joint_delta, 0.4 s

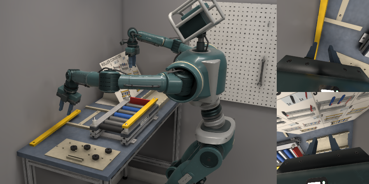R joints 91 48 -74 75 -95 106 27, 540 -342 1020, 0 -1 -100, -2 -100 1, 38. L joints 99 42 -108 75 -90 62 -55, 625 279 926, 34 -4 -94, -94 -2 -34, 38. Torso joints 364. Base. Camera -318 1537 1586, 37 -86 -34, -92 -40 1

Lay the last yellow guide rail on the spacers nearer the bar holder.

L468468514399523485428500
